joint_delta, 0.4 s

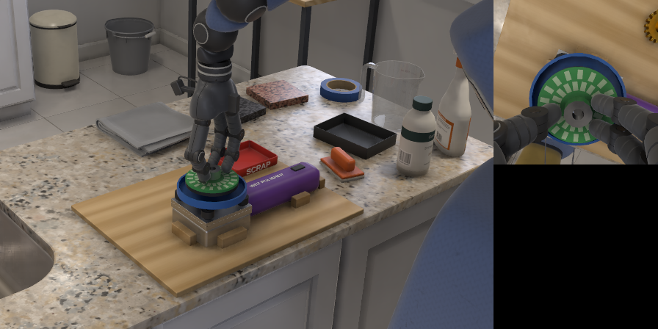R joints 140 14 -126 111 -52 38 -104, 661 19 1062, 0 0 -100, 32 -95 -1, 31, tips 0 -28 177, 15 26 178, -15 26 178. Torso joints 565. Base. Camera -369 880 1784, 65 -60 -47, -66 -75 4

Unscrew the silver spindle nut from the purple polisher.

R464519548491436485953501t500499500i500501500m500501500 B500500500
